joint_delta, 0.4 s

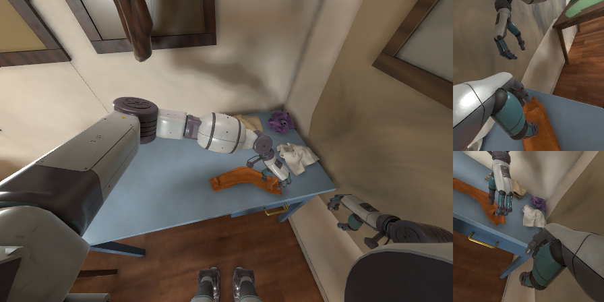R joints -32 16 38 138 45 -73 -13, 270 -445 902, 0 1 -100, 100 3 0, 46, tips 21 25 153, 30 91 155, 6 91 155. L joints 81 11 -108 92 100 -40 -47, 442 -229 852, 0 0 -100, 46 89 0, 54, tips 21 -21 153, 30 -95 155, 5 -95 154. Torso joints 569. Base. Head 0 52. Camera 102 0 1542, 61 0 -79, 0 -100 0

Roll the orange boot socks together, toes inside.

R500500500500500500500501t500501500i500500500m500500500 L490498498491495503494501t500500500i500500500 B500500500 E501500
